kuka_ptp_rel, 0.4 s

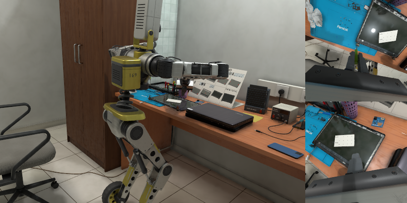R joints 89 27 -105 119 -130 50 56, 407 46 860, 37 50 -78, 79 -61 -2, 0. L joints 70 82 -53 129 -81 105 -114, 311 325 965, 0 0 -100, 33 -94 0, 10. Torso joints 348. Base. Camera -737 -1288 1320, 53 80 -29, 84 -54 4

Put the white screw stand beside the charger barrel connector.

R: PTP_REL {A1 -0.02, A2 -0.01, A3 0.05, A4 0.06, A5 -0.03, A6 0.04, A7 0.07}
L: PTP_REL {A1 0.03, A2 0.08, A3 0.06, A4 0.04, A5 0.07, A6 0.08, A7 -0.01}
L: GRIP(0.2)
SET_base({forward 0.0, left 0.0, turn_left 10.48})
